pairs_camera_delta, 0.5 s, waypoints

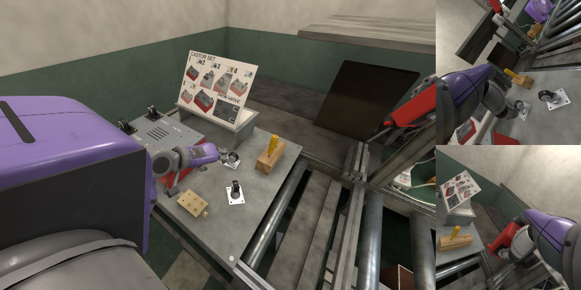R 458 -88 357, -1 44 90, -4 -90 44, 35, tips 18 20 125, 24 71 126, 6 70 126, -10 44 56. L -15 65 565, 20 33 92, -88 47 3, 52, tips 15 -13 124, 24 -80 126, 6 -80 125, -10 -40 66. Base. Head 37 44. Camera 649, 0 -73 -69

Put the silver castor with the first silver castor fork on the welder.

R: position x=+0 y=-1 z=-1 rotation rx=+0.1 ry=+0.0 rz=+0.0 grip=-15 thumb thumb_x=+2 thumb_y=+40 thumb_z=-15 index index_x=-2 index_y=-22 index_z=-7 middle middle_x=-1 middle_y=-19 middle_z=-8 ring ring_x=+0 ring_y=+0 ring_z=+0 | L: position x=+96 y=+88 z=+22 rotation rx=+2.0 ry=-8.0 rz=+21.4 grip=-3 thumb thumb_x=+0 thumb_y=-2 thumb_z=+1 index index_x=+0 index_y=+1 index_z=-1 middle middle_x=+0 middle_y=+1 middle_z=+0 ring ring_x=+0 ring_y=+0 ring_z=+0 | base forward=+0 left=+0 turn_left=+0.0
